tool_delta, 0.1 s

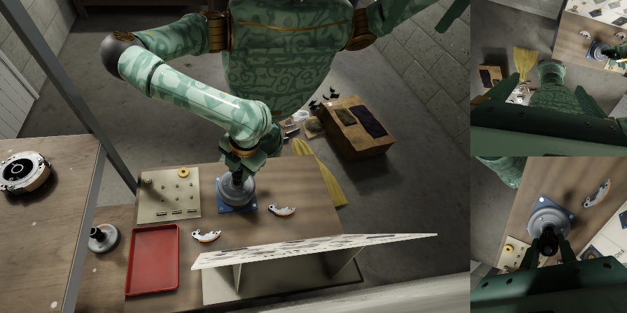R 42 541 313, -1 100 1, 76 1 -65, 35. L 365 205 460, 0 100 -3, -99 -1 -14, 110. Base. Camera 1527, 5 83 56, 100 -6 0

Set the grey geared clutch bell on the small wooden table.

R500500463500500500490 L499500500500500500500
